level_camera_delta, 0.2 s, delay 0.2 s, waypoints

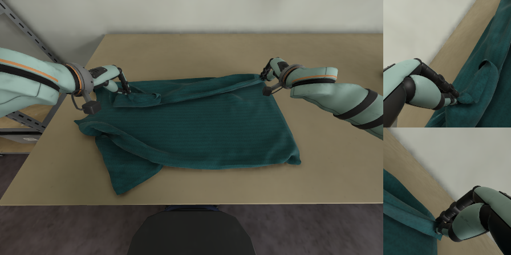R 271 324 405, 0 88 47, 0 -47 88, 0, tips 12 32 104, 18 41 105, 3 39 104. L -198 282 287, 9 97 24, -35 26 -90, 0, tips 10 -36 105, 18 -40 105, 2 -42 107. Base. Head 0 40. Camera 363, 0 87 49, 100 0 0

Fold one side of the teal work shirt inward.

R500488514491500500500t505535480i496476486m501490493 L500480560496485501500t508465479i496522487m503516491 B500500500 E497500
